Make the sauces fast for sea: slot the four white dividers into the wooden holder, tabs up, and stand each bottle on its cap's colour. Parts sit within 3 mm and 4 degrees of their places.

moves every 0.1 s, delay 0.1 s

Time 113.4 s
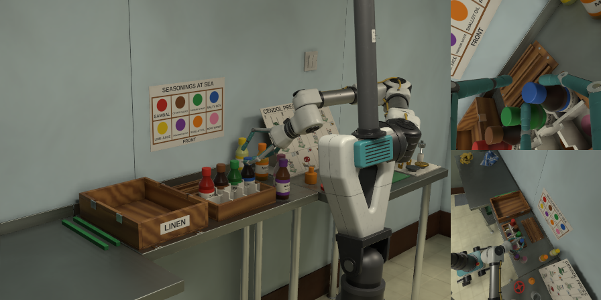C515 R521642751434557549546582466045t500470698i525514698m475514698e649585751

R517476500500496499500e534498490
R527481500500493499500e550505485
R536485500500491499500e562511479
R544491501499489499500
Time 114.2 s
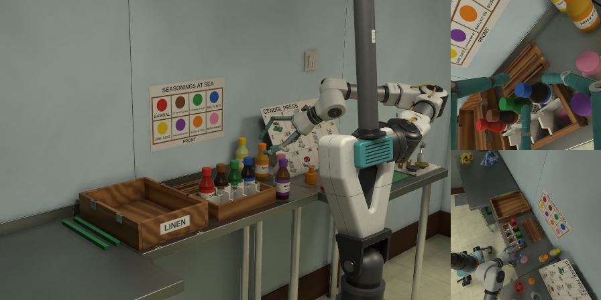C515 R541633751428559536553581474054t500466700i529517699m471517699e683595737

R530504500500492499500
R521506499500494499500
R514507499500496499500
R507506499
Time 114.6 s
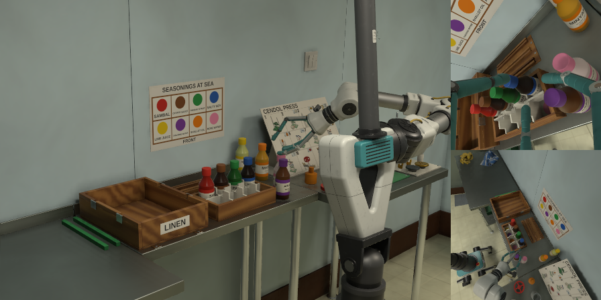C515 R550635751425560530556580479054t500466700i529517699m471517699e693601729

hold
hold
hold
hold
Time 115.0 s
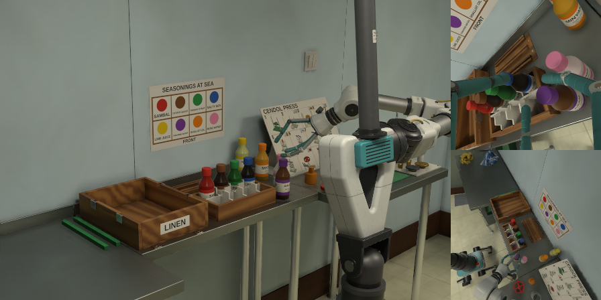C515 R552636751425560528556580479054t500466700i529517699m471517699e694602728

R500502498499499500500
R500506499
R500513499
R499517499500500501500
R499519498
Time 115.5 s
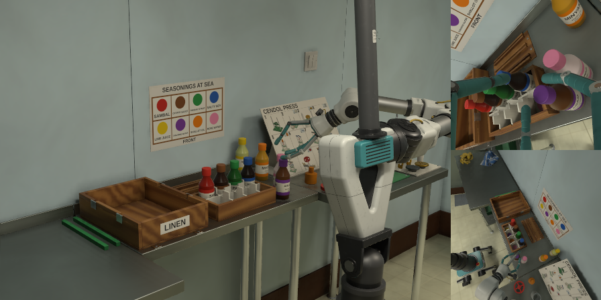C515 R552640751425560527556580479054t500466700i529517699m471517699e694603728

R500518498
R500516498
R500512498
R499507498
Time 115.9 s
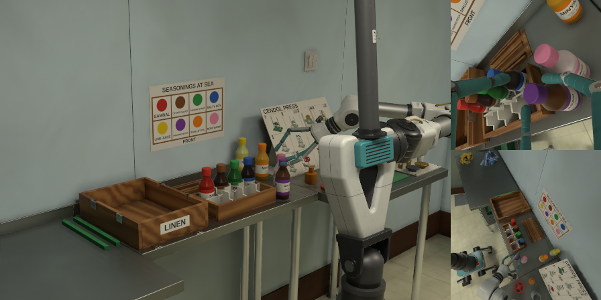C515 R552646751425560528556580479054t500466700i529517699m471517699e695604727

hold
hold
hold
hold
Rt500512501i491495502m510494502
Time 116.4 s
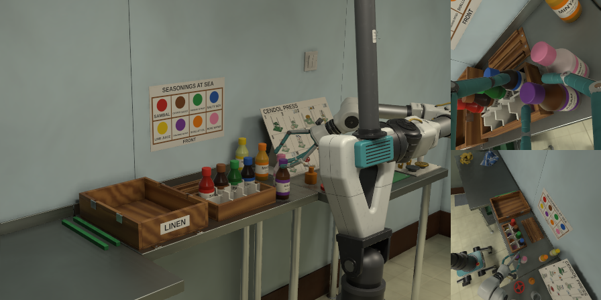C515 R552646751425560528556580479054t500467700i529516700m471517699e695604727

Ri487493499m513493499
Rt500513500i486492499m514492499
Rt500511499i485491497m515491497
Ri484491496m516491496
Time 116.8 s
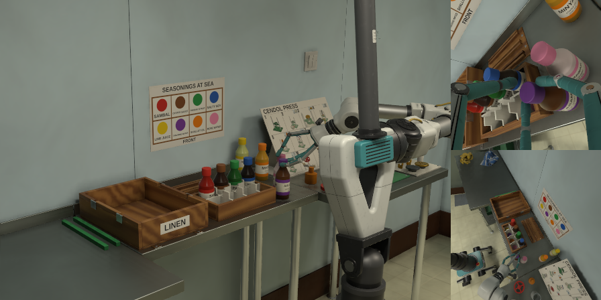C515 R552647751425560528556580479029t500482700i520510700m480510700e695604727

Ri484493495m516493495
Ri484496495m516496495
Rt500502499
Rt500503499
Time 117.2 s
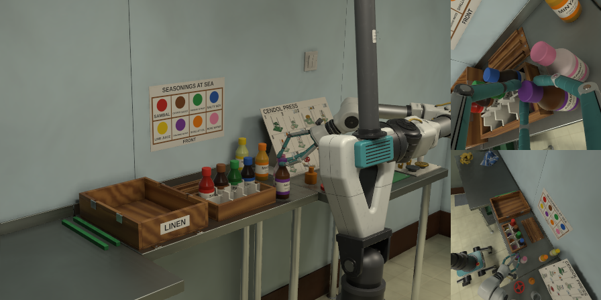C515 R552647751425560528556580479024t500486700i520508700m480508701e695604727

Rt500504498
hold
hold
R500493498
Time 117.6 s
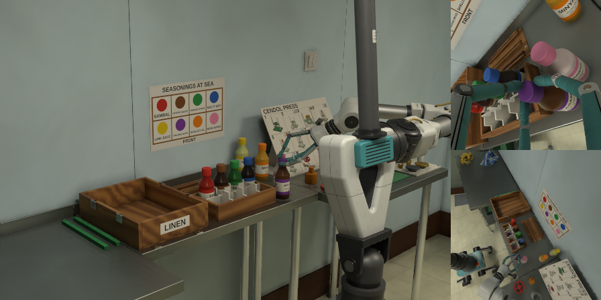C515 R552647751425560528556580479023t500488698i520509700m480509701e695604727

R500486498
R499475498
R498466497
R493458493500501500500
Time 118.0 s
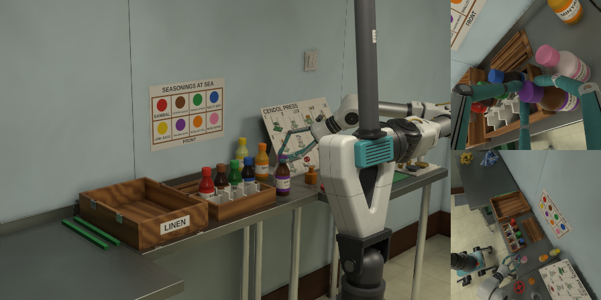C515 R551641751425560528556580479023t500488698i520509700m480509701e694603728

R488453488500503500500
R479452481500505500500e474474520
R471455474500507500500e461462526
R460461466501509500500
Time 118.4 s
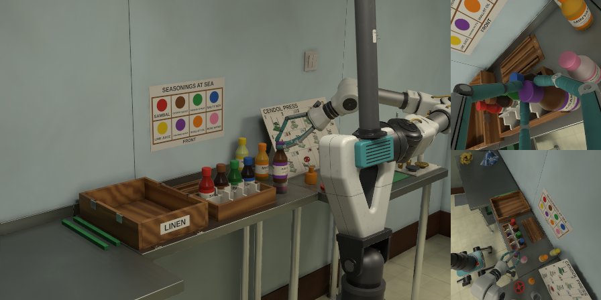C515 R545625746426560531555580476023t500488698i520509700m480509701e687596734

R453468460501512500500
R446475455501513500500
R443481452500514500500e396432522
R443486452500514500500e390435510
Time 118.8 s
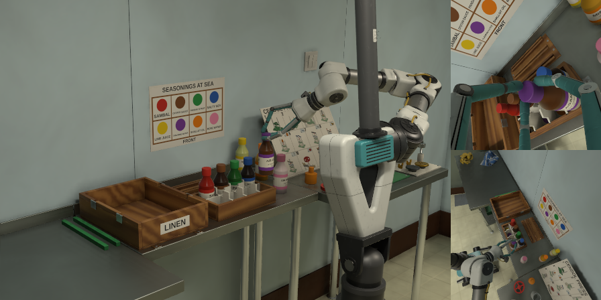C515 R528618734432560541552580469023t500488698i520509700m480509701e660575745

R445490453500514500500e391442499
R450494457501512501500e401454490
R457499462501510501500e413467485
R465504469501508501500e431478485
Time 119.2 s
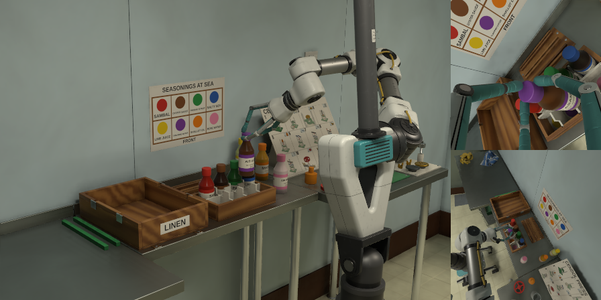C515 R514617723437560549548580463023t500488698i520509700m480509701e626558744

R474508476500507500500
R483511484
R491512491
R497509495
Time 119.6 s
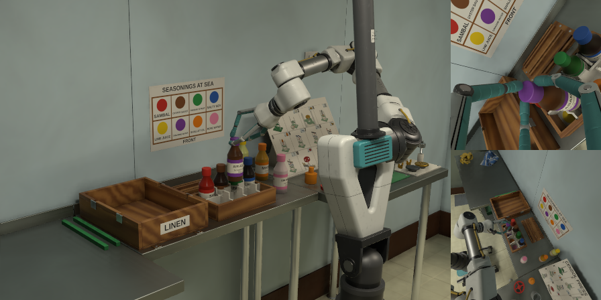C515 R507620718440560553545580460023t500488698i520509700m480509701e610555741

hold
R500501498
hold
hold
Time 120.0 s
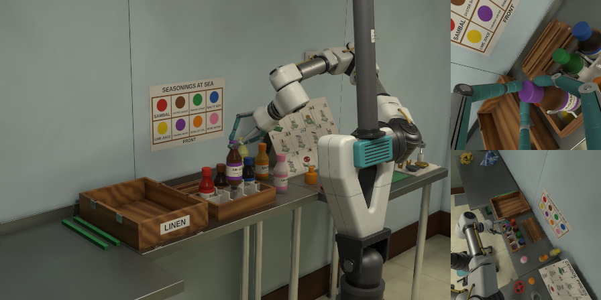C515 R507622718440560553545580460023t500488698i520509700m480509701e609555741

hold
R500502498500500501500
R499508498
R499516499
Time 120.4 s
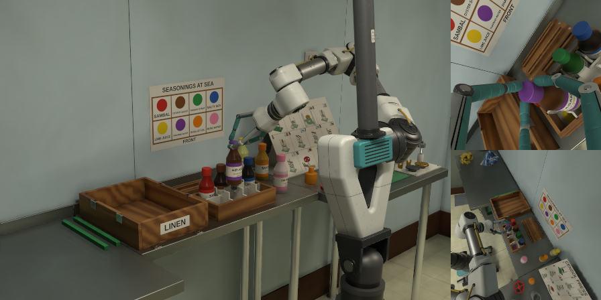C515 R507623718440560553545580460023t500488698i520509700m480509701e609556742

R499523499
R500530499501500500500e489512504
R500534498e486514504
R500535498e486515504
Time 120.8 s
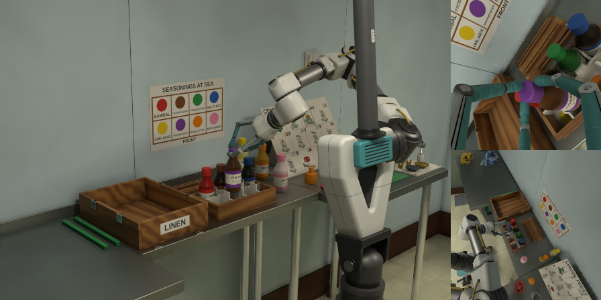C515 R507631718440559553544580461023t500488698i520509700m480509701e605559743

R500533498e487517505
R500529498e489516505
R500524498
R500518498
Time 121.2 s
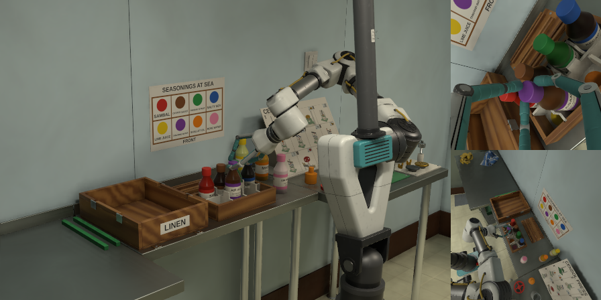C515 R507642718440559553544581461023t500488698i520509700m480509701e600564744

R500513498
hold
hold
hold
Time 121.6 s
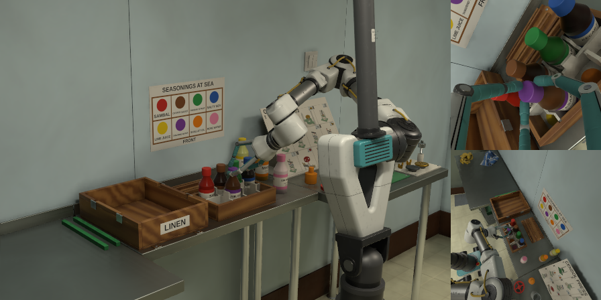C515 R506645718440559553545581461023t500488698i520509700m480509701e599566744

hold
R500499499t500489500i512507500m488507500
Rt500492498
Rt500491498i512506499m488506499
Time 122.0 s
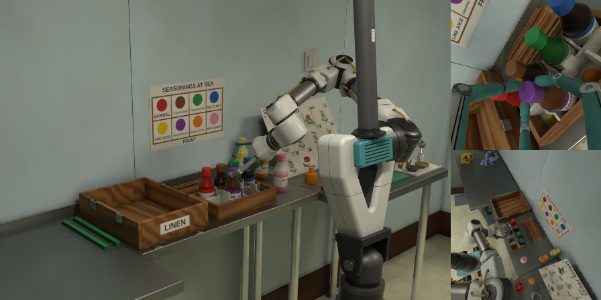C515 R506645718440559553544581461040t500481698i527513700m474514700e599566744

Rt500486500i509506499m491505499
Rt500484502i502503499m498503499
Ri499501500m501501500
Rt500496501
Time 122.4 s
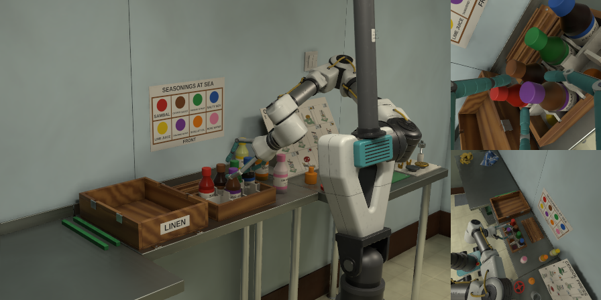C515 R507645718440559553545581461060t500464699i532518699m468518700e599566744

hold
Rt500500501i499500500m501500500
hold
R500499498
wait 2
R500494498t500503499i496498499m504498499
R500488499t500511498i486493497m514492497
R501480501t500504499i495498499m505498499
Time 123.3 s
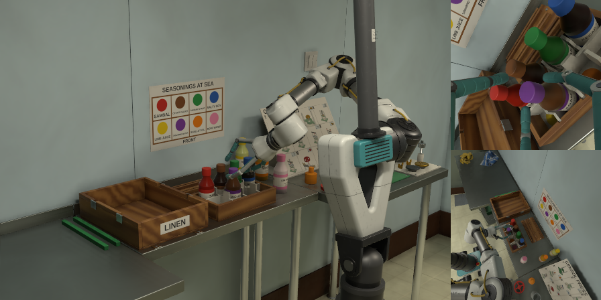C515 R507644718440559553545581461049t500468699i526515698m474515699e599566744

R502477505t500498501i503502501m498502501
R505478515i507504502m493504502e531493505
R509481526e542497508
R513485539500501501500e554503512
